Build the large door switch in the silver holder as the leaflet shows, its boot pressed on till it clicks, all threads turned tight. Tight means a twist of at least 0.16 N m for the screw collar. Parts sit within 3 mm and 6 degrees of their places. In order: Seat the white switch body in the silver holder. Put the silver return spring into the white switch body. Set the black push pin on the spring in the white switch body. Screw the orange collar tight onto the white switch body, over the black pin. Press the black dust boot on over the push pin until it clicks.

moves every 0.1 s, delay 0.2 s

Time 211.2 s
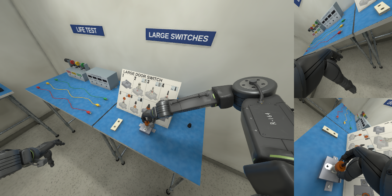C541 R499627338501600498435502576023t510521604i521557605m505556604r492534551l482534546e581551307 L387633297500600499517499402081t513510603i518411604m503410605r489410602l476412586e369544215 E490540

R498501498501567499500r500500498l500501498e441477516
R499501499501567499500e432464512 Le500505503
R500500499501567498500e426458504
R500500499500567498500i497490497r500501499e427462497
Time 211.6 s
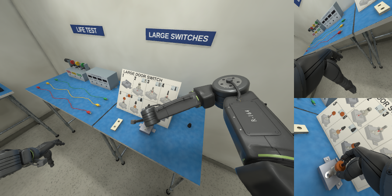C541 R499627338499600499509501600023t511521604i521557605m505556604r492533549l482535544e567552312 L387633297500600499517499402081t513510603i518411604m503410605r489410602l476412586e369544216 E490540

R500499499500559498500e439472493
R499499498501539499500
hold
Rr500501499
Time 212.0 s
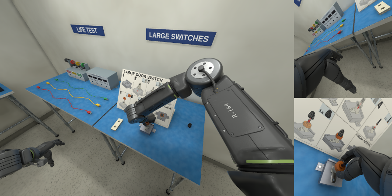C541 R500627339499600500574501567023t512521604i520557605m505556604r492534548l482535543e543539313 L387633297500600500517500402081t513510603i518411604m503410605r489410602l476412586e370545216 E490540

hold
hold
Rt504518495i499490498m500495499r499501499
R499500499499499499500t502511497i500494499m500497499r500501500e501496499
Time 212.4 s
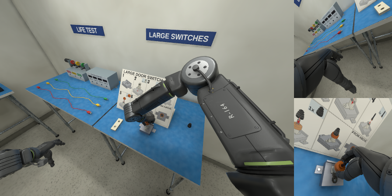C541 R500627338499600501580500560024t512520605i519557605m505555604r492535547l482535543e538538311 L387633297500600499517499402081t513510603i518411604m503410605r489410602l476412586e369545215 E490540

R500500498499495499500t500502500i500499500m500499500r500499500e501493498
R500500498499485499500t500499500i500501500m500501500r500499500
R500500498500466500500t500499500i499502500m500502500
R500501498500449500500t500498500i499502500m500502500e542498503
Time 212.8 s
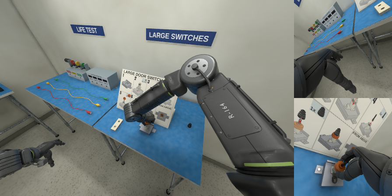C541 R500627338500600500578500563025t512519605i520558606m505556605r492535547l482535543e537536311 L387633297500600499517499402081t513510603i518411604m503410605r489410602l476412586e370544215 E490540

R499501498500438500500t500498500i500502500m500503500e556501503
R498501497499435500500e570516503
R498501497500434500500e581528499
R499501497500434500500r500500502l500500501e585537493
